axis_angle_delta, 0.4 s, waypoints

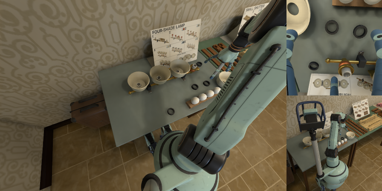R 280 -433 143, 0 1 -100, 43 90 1, 142, tips 0 -82 147, 71 41 147, -71 41 147. Base. Head -22 62. Camera 37 186 625, 44 -18 -88, -38 -93 0

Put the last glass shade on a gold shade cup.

position: -6.3 -11.9 -4.1; rotation: -0.25 -0.65 -0.72 0.7; thumb: 0.0 0.0 0.0; index: 0.0 0.0 0.0; middle: 0.0 -0.1 0.0
base: 0.0 0.0 0.0
